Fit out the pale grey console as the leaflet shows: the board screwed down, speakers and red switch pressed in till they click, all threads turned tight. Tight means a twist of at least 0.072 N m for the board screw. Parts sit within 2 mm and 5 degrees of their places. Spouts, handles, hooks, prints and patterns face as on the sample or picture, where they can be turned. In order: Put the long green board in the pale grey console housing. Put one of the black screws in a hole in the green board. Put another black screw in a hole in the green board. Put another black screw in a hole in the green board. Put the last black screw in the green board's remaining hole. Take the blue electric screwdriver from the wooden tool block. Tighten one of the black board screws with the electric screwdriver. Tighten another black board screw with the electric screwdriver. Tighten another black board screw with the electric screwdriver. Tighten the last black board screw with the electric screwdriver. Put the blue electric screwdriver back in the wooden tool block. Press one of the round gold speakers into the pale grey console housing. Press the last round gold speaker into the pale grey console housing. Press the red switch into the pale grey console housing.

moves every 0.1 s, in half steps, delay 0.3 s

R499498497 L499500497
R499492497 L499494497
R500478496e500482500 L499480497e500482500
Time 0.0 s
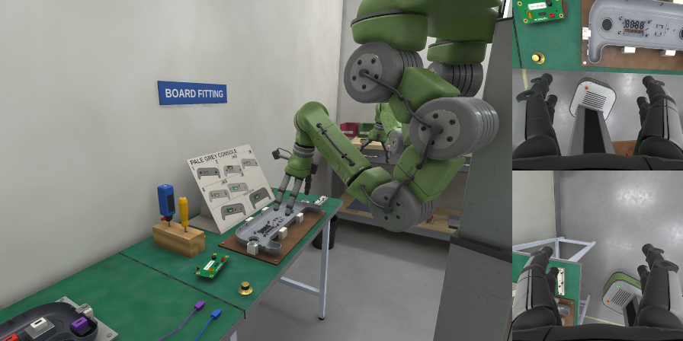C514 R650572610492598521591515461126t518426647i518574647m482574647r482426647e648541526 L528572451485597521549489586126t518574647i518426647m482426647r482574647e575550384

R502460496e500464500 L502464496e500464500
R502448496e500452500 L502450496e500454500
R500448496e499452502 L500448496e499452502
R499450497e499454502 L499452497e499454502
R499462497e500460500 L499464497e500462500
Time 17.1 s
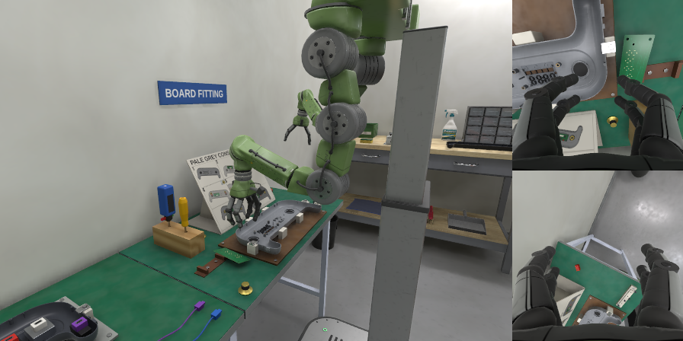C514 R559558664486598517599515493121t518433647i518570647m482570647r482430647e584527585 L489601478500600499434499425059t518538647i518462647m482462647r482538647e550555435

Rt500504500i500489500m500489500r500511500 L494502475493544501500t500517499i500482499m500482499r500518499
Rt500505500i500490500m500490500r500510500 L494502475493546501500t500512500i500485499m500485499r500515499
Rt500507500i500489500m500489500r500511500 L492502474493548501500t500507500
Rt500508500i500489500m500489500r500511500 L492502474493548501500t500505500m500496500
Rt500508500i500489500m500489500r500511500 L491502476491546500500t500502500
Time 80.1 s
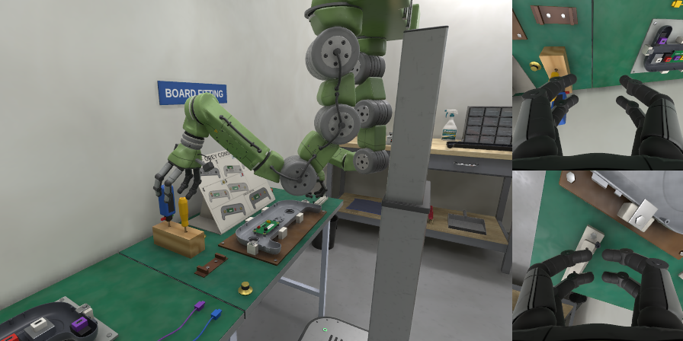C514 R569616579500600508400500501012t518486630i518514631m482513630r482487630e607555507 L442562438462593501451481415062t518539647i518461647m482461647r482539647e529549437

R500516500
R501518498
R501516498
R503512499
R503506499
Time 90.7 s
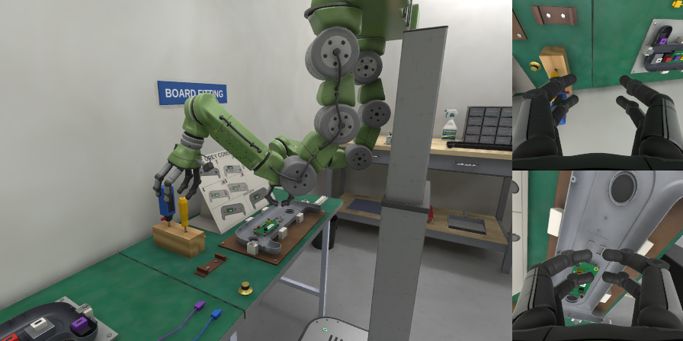C514 R526608531499600494598499483013t518486631i518514631m482514631r482487630e600554521 L442562438462593501451481415062t518539647i518461647m482461647r482539647e529549437

R585496594505576498500
R586498592505576498500
R586500592504576500500
R586504592504576500500
R585506594502576501500
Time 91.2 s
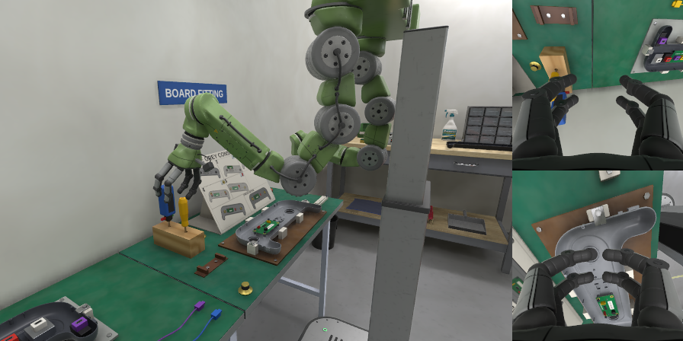C514 R547605555497600497565500424013t518486631i518514631m482514631r482487630e611552513 L442562438462593501451481415062t518539647i518461647m482461647r482539647e529549437

R585508594502576501500
R585512594502576501500
R584516591501574503500
R581522587501572503500
R568528573501560503500
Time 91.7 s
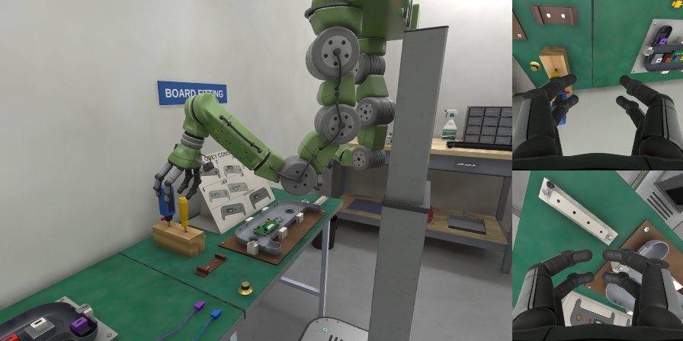C514 R568607579494600501503501400013t518486631i518514631m482514631r482487630e605553509 L442562438462593501451481415062t518539647i518461647m482461647r482539647e529549437

R553532557502546501500
R534532535502530501500
R517526516500516500500
R507514503
hold
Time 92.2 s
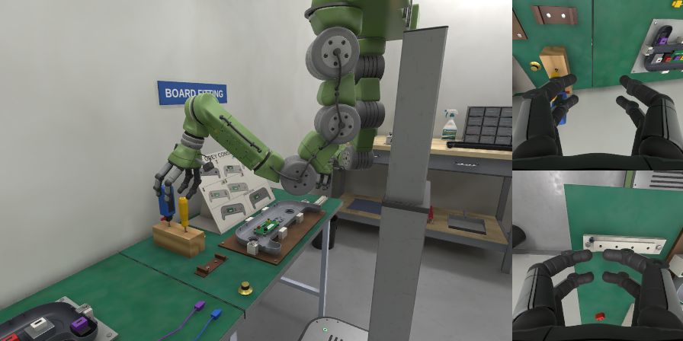C514 R585613598492600504452500412013t518486631i518514631m482514631r482487630e599555519 L442562438462593501451481415062t518539647i518461647m482461647r482539647e529549437

R503500499503500499500
hold
hold
hold
hold
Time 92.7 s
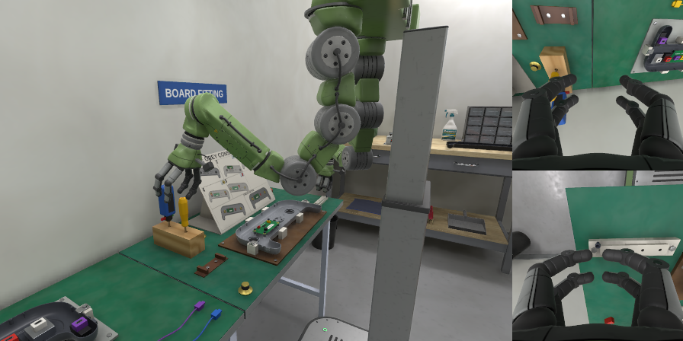C514 R586616600493600505448500414013t518486631i518514631m482514631r482487630e599555520 L442562438462593501451481415062t518539647i518461647m482461647r482539647e529549437

hold
hold
hold
hold
R501500498
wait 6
R501502498
R501506498
R501512498
R501516498
R501518498
R503516499
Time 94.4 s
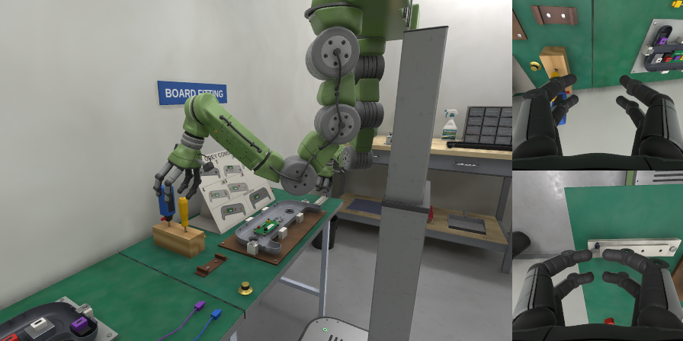C514 R586617599493600505449501414013t518486631i518514631m482514631r482487630e599555520 L442562438462593501451481415062t518539647i518461647m482461647r482539647e529549437

R503512499
R503508499
hold
hold
R501498498
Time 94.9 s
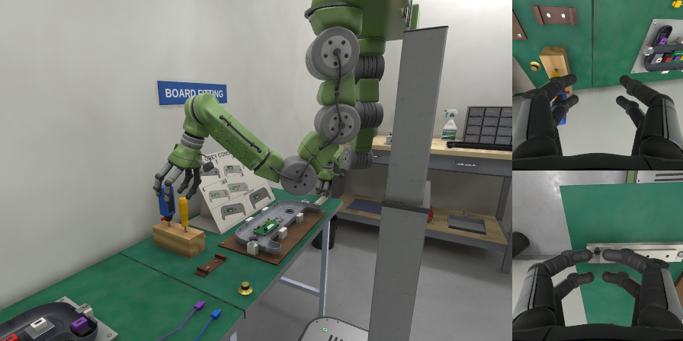C514 R586621599493600505449501414013t518486631i518514631m482514631r482487630e599555520 L442562438462593501451481415062t518539647i518461647m482461647r482539647e529549437

hold
Rt500504499i500497499m500497500r500502500
Rt500506499i500495499m500495500r500505500
Rt500506500i500495500m500495500
Ri500495500m500495500r500505500
Rt500498500i500501500m500495500r500505500
Ri500500499m500495500r500505500
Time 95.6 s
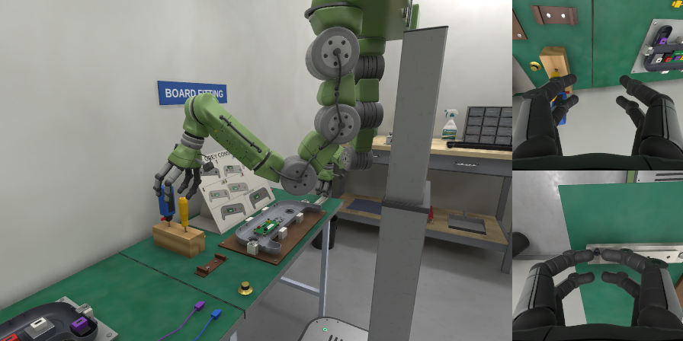C514 R586622599493600505448501414007t518490630i518512630m482512631r482488630e599555520 L442562438462593501451481415062t518539647i518461647m482461647r482539647e529549437

Rt500502499i500496498m500498498r500502499
Rt500505498i500493497m500496496r500504497
hold
hold
Rm500496498
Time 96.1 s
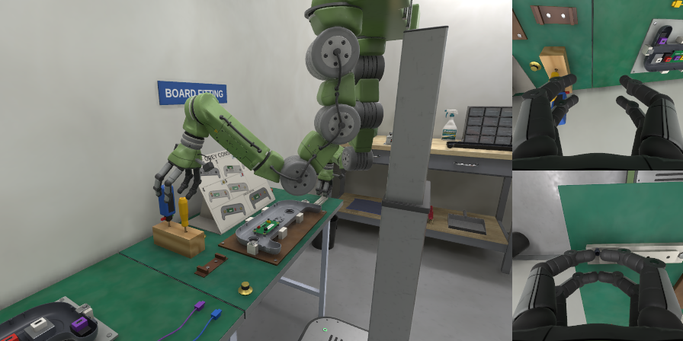C514 R586622599493600505448501414004t518490630i518510630m482507631r482494631e599555520 L442562438462593501451481415062t518539647i518461647m482461647r482539647e529549437

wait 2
R503498499
R503496499
R502492501
R500486500
R499476497
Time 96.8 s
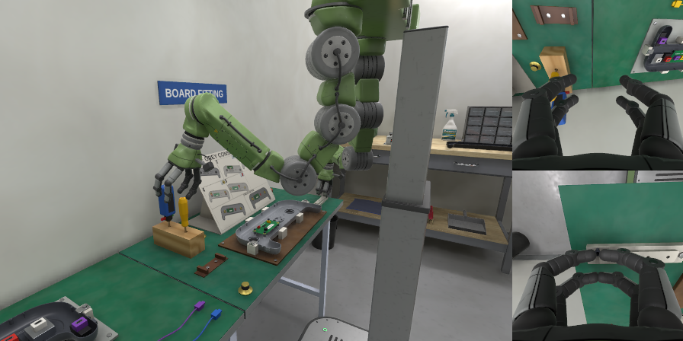C514 R586621599493600505449501414003t518491631i518510631m482506630r482494630e599555520 L442562438462593501451481415062t518539647i518461647m482461647r482539647e529549437

R495466491
R484458477
R468456459
R449458437
R434464422
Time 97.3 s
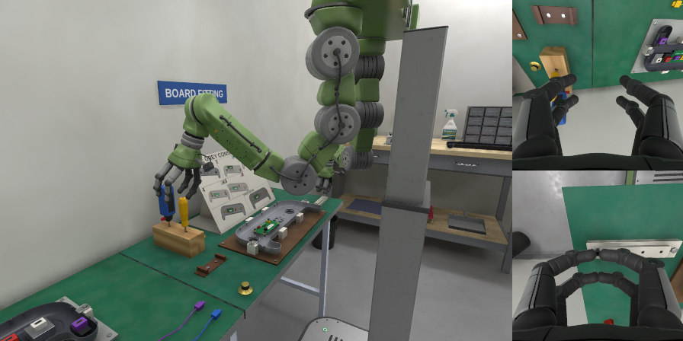C514 R586617599493600505448501414003t518491631i518510631m482506630r482494630e599555519 L442562438462593501451481415062t518539647i518461647m482461647r482539647e529549437

R425472409
R419478404
R418484401
R418488401
R418494401
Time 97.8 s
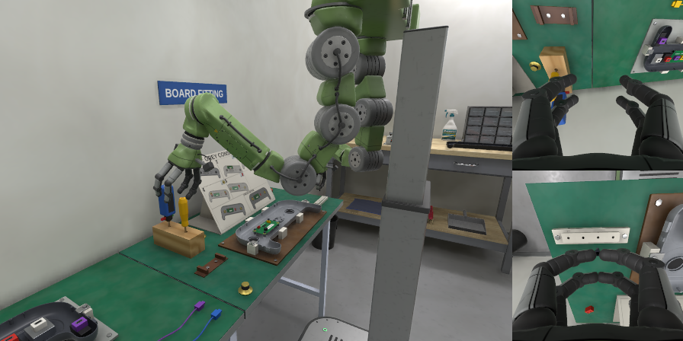C514 R572607582494600505448501414003t518491631i518510631m482506630r482494630e604553508 L442562438462593501451481415062t518539647i518461647m482461647r482539647e529549437

R418496401
R418500401
R416502400
R416506400
R415508402
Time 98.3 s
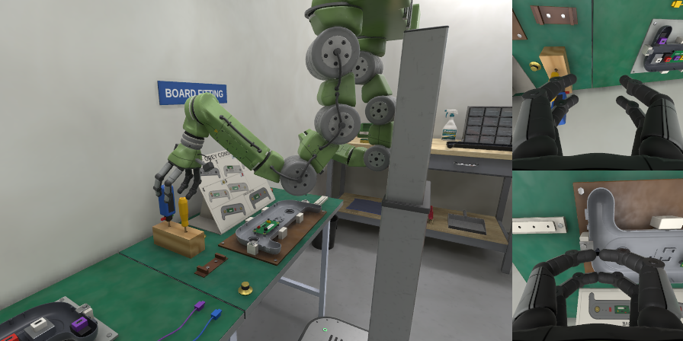C514 R550604556494600506448502414003t518491631i518510631m482506630r482494630e616552509 L443562438462593501451481415062t518539647i518461647m482461647r482539647e529549437

R419514404
R423520408
R436528423
R452532441
R471530463
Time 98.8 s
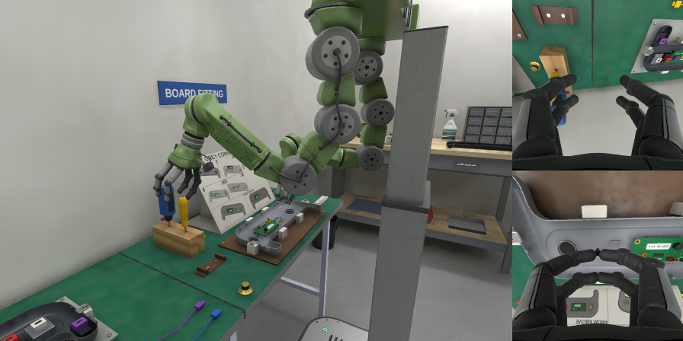C514 R528606531494600506448502414003t518491631i518510631m482506630r482494630e609554521 L442562438462593501451481415062t518539647i518461647m482461647r482539647e529549437

R486524483
R495514496
R502506501
R502500501
hold
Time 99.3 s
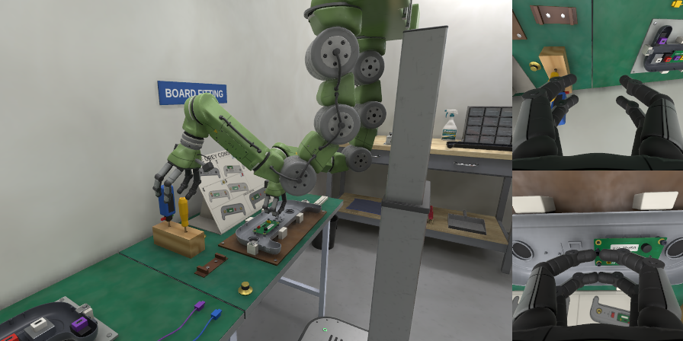C514 R517613517493600505448501414003t518491631i518510631m482506630r482494630e598555521 L442562438462593501451481415062t518539647i518461647m482461647r482539647e529549437

hold
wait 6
R502502501
R502506501
R504510500
R504514500
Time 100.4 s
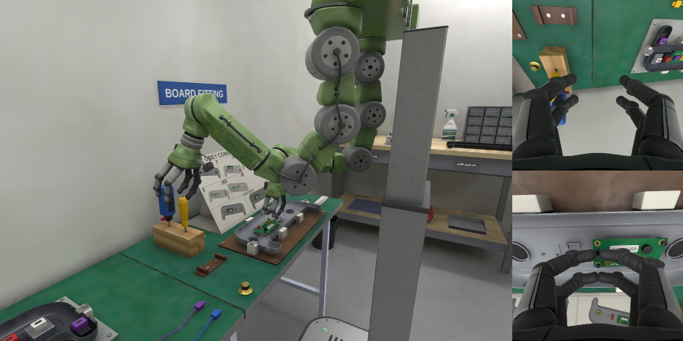C514 R517614517493600505448501414003t518491631i518510631m482506630r482494630e598555521 L442562438462593501451481415062t518539647i518461647m482461647r482539647e529549437

R504518502
R502518501
R502516501
R500510500
R502506501
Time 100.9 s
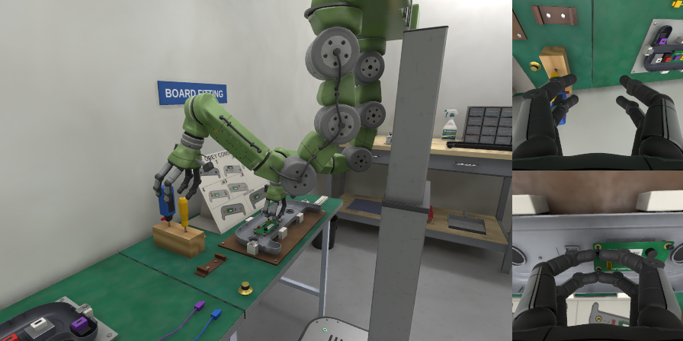C514 R517618518493600505449501414003t518491631i518510631m482506630r482494630e599556521 L442562438462593501451481415062t518539647i518461647m482461647r482539647e529549437

R503504499
hold
hold
hold
Rt500502499i500496498m500498499r500502499
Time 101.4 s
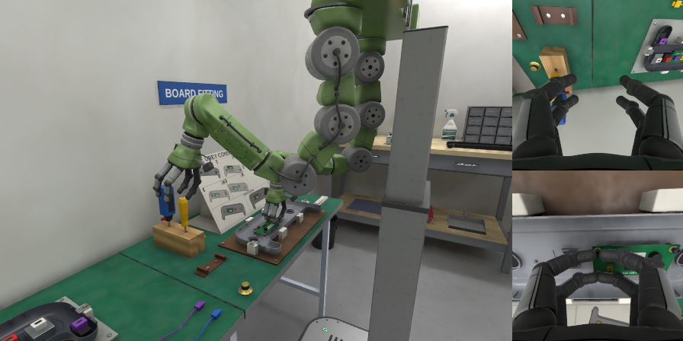C514 R517620517493600505448501414003t518491631i518510631m482506630r482494630e599556521 L442562438462593501451481415062t518539647i518461647m482461647r482539647e529549437

Rt500499500i500499500m500499500r500501500
Ri500501500m500501500r500499500
Rt500498500i500502500m500502500r500498500
Rt500497500i500503500m500502500r500497500
Rt500496500i500504500m500506500r500494500
Ri500502500
Rr500496500
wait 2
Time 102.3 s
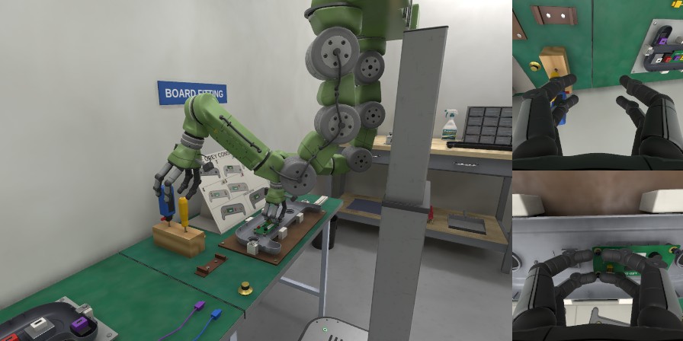C514 R517620517493600505448501414011t518487631i518514631m482511630r482489630e599556521 L442562438462593501451481415062t518539647i518461647m482461647r482539647e529549437

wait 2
R502494501 L495496506
R502486501 L484492515
R504470506 L469490530501500498500
R506456516500504500500 L453492545501502494500
R510448540503510503500 L438492564501502492500
R516448567505516504500 L428490581501500487500
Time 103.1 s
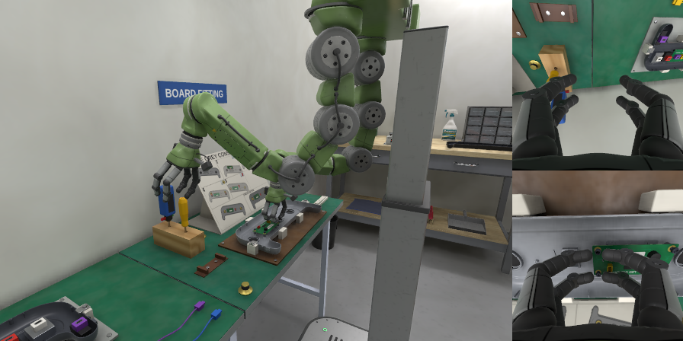C514 R517619517493600505449501414012t518486631i518514631m482514630r482486630e599556521 L441562439462593501451481415062t518539647i518461647m482461647r482539647e527548437

R520454591506520507500 L430488596501500483500
R523460605507524508500 L438486603501500478500
R523468614507526508500 L453484608499500473500
R521472617507528508500 L471486608498500471500
R519476618507528508500 L494500590498500471500
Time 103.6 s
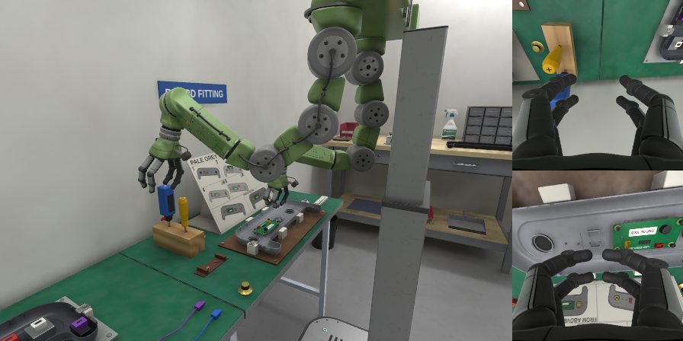C514 R520606530490599508440500420012t518486631i518514631m482514630r482486630e603555521 L424560457472596502449487415062t518539647i518461647m482461647r482539647e507540444

R516478619507528510500 L511516567498500475500
R513480620508528510500 L515524535500500485500
R512484620508528510500 L509522513
R510486619507528510500 L506512501
R506488621507528510500
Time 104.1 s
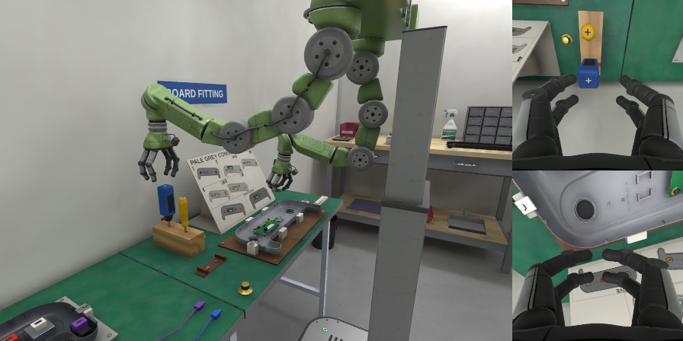C514 R524599561485598515423498437012t518486631i518514631m482514630r482486630e602554520 L418560481498600499448498415062t518539647i518461647m482461647r482539647e489523457

R504490622508528512500 L503498499500500500500
R503492624508528512500
R501496623506528511500
R497498622505528513500
R495502617505528513500
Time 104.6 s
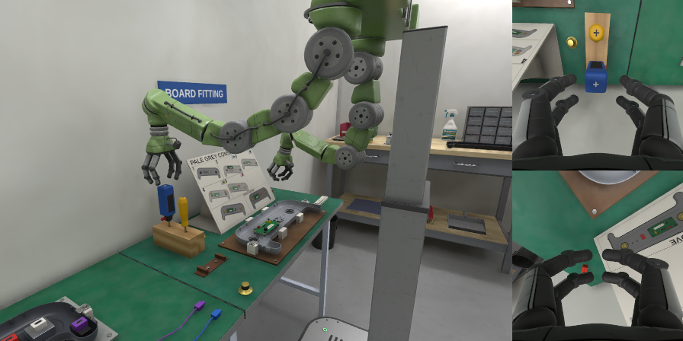C514 R526596593481595524410493457012t518486631i518514631m482514630r482486630e593554526 L420563483500600500448500415062t518539647i518461647m482461647r482539647e489524458

R495508608506526511500
R493518589504520511500
R494524567503516508500
R495524540502510505500
R497520516
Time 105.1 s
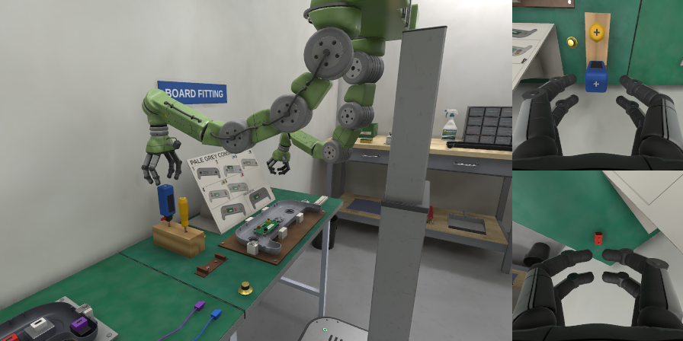C514 R525597624478592532403484480012t518486631i518514631m482514630r482486630e584552542 L419563483500600500448500415062t518539647i518461647m482461647r482539647e489524458

R499512502
R501504498
hold
hold
hold
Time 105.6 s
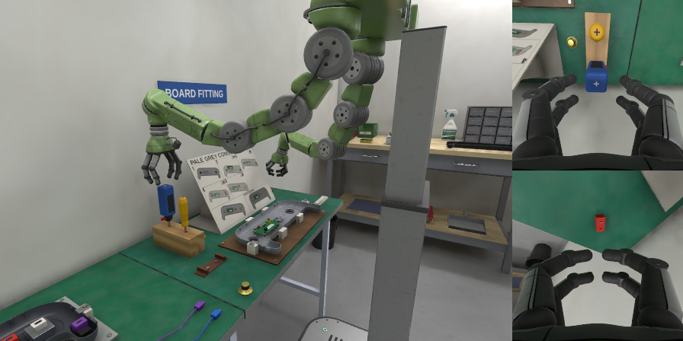C514 R524602634477591535403480487012t518486631i518514631m482514630r482486630e581550548 L419563483500600500448500415062t518539647i518461647m482461647r482539647e489524458

hold
hold
L502498496
hold
hold
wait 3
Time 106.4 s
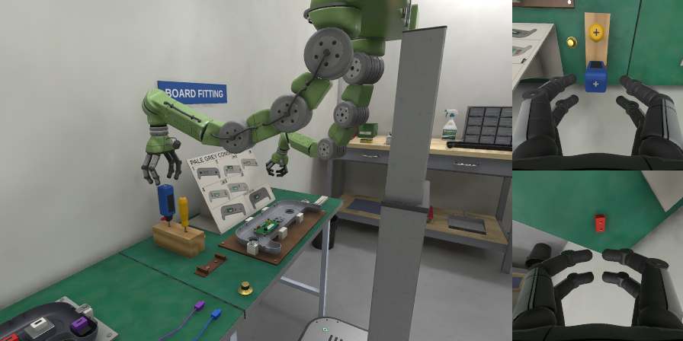C514 R524602634477591535403480487012t518486631i518514631m482514630r482486630e581550547 L419563483500600500448500415062t518539647i518461647m482461647r482539647e489524458

hold
L503502499
L504508500
L504516500500502500500
L504526502
L504542502
L504558502
L503570499
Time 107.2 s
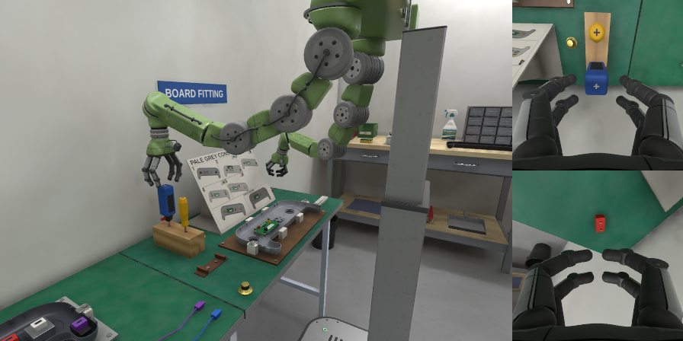C514 R524602634477591535403480487012t518486631i518514631m482514630r482486630e581550547 L420566483500600500447500415062t518539647i518461647m482461647r482539647e489525458

L503572499
L503570497
L503562497
L502548496
L501534498
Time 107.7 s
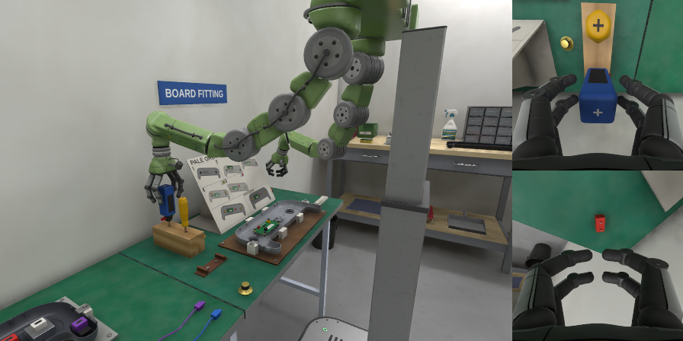C514 R524602634477591535403480487012t518486631i518514631m482514630r482486630e581550547 L420583484501600500447500415062t518539647i518461647m482461647r482539647e491530457

L503520499
L503510499
hold
hold
R501498498
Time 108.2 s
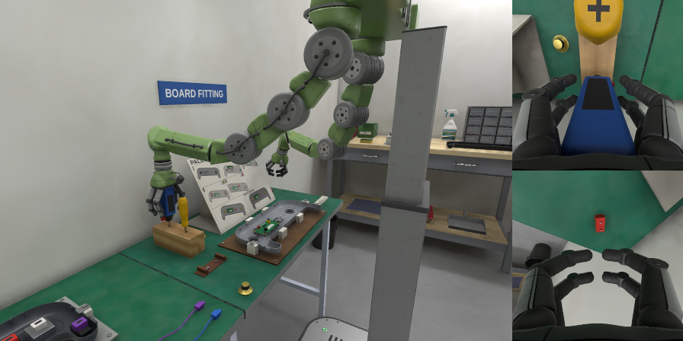C514 R524602634477591535403480487012t518486631i518514631m482514630r482486630e581550547 L420593484500600500447500415062t518539647i518461647m482461647r482539647e492532457

hold
Lt500497500i500503500m500503500r500497500
Lt500495500i500505500m500505500r500495500
Lt500495500i500505500m500505500r500495500
Lt500495500i500505500m500505500r500495500
Lt500495500i500505500m500505500r500499500
Lt500495500i500505500m500505500
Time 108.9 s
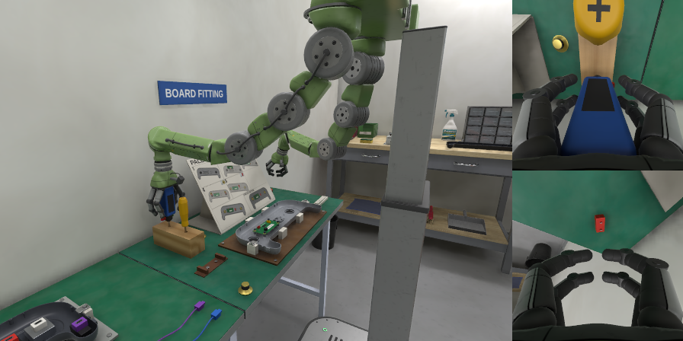C514 R524602634477591535403480487012t518486631i518514631m482514630r482486630e581550547 L420593483500600500447500415057t518537647i518463647m482463647r482537647e493532457

Lt500494500i500505500m500505500
Lt500494500i500506500m500505500
Lt500494500i500506500m500506500
Lt500494498i500509498m500509498r500490498
Lt500480493i500528490m500528490r500470491
